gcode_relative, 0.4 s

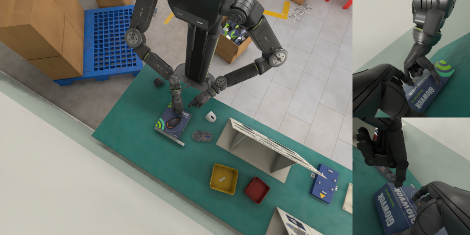R 487 158 818, 29 23 -93, 73 57 37, 47, tips 17 -1 104, 13 81 104, 6 36 63, -9 34 56, -18 33 51. L 414 205 839, 52 -23 -82, -75 33 -57, 40, tips 13 -3 105, 13 -75 106, 5 -37 61, -8 -34 54, -18 -33 49. Base. Camera 783 312 1776, -26 -16 -95, -51 86 -1

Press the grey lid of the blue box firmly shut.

T1 G91 G1 X0.0 Y0.0 Z0.0 A0.0 B0.0 C0.0 S33.0
T2 G91 G1 X31.5 Y-2.1 Z-12.7 A-1.2 B-2.7 C-0.6 S48.2
T2 M100 (middle) 0.0 -1.0 0.0
T2 M100 (ring) 0.0 1.0 0.1
